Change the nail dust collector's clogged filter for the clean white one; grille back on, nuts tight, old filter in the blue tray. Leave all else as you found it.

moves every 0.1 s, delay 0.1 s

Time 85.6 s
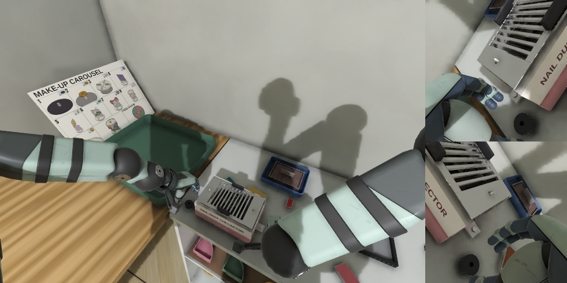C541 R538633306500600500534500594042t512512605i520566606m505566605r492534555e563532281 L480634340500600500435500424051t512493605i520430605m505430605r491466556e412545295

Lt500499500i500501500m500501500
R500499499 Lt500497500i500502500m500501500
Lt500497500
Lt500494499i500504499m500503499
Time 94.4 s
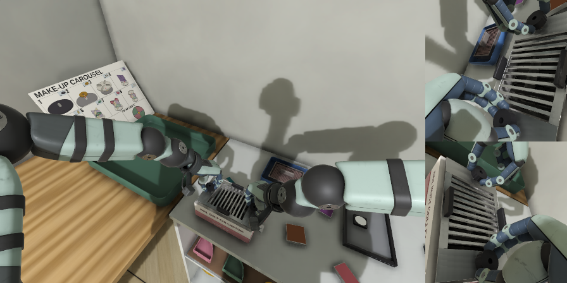C540 R529624325500600501473499596019t510523604i519554605m505556605r492537547e589540277 L498625344500600500410500456019t515478604i521448604m505446604r491464547e425541300

R500494499500504500500 Lt496483495m500506499
L501496501
hold
hold
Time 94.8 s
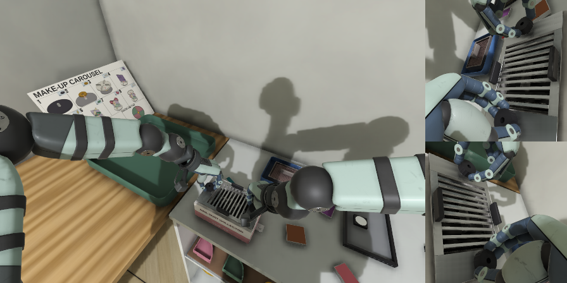C541 R529623325500600501483499599019t513523604i519555605m505556605r492537547e585538277 L497624343499600499406499466019t516478604i521447605m505446605r491464547e424542299

R500498499500500499500t502512497i499493498m500494498 L500498500t497487496i499504499m500505498
R500501500t501504499i500498499m500498499 L500499500501500499500t499496499i500501500m500502499
R500501501t500499500i500501500m500501500 L501499501t500501500i500499500m500499500
R500500503 L503499501
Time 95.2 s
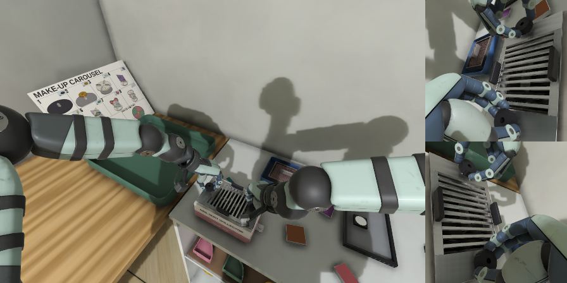C541 R529624325501600501483499598020t513522604i520555605m505556605r492537547e585538277 L497624344500600500406500466019t515478604i521447605m505445605r491464547e424542300

R499500505i500501500m500502500 L506499502t500501500i500499500m500499500
R498500507t500501499i500502500 L508500503i500499500m500498500
R492500507t501501499i500504500m500503500 L507500509t499500499i500497500m500497500
R487501508t501500499i500507500m500506500r500499502 L507499515t497501499i500492500m500493500r500501502
